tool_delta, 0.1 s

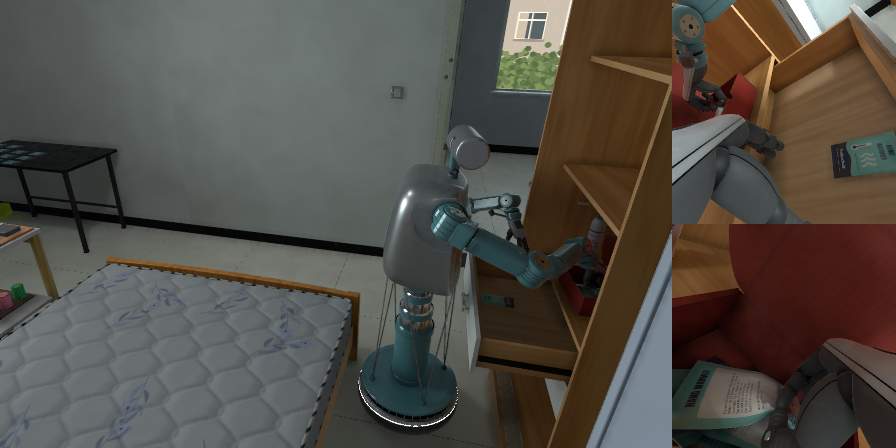R 991 913 1343, 7 100 -1, 99 -7 -7, 0, tips 18 32 106, 20 46 106, 6 45 63. L 792 917 1644, 0 100 0, -26 0 97, 96, tips 15 12 123, 21 -106 124, 4 -106 125. Base. Camera 1118, 1 44 90, 100 -1 0

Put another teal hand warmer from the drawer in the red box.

R496497514500500500500t500501499i501498498m500500500 L500500500 B500500500
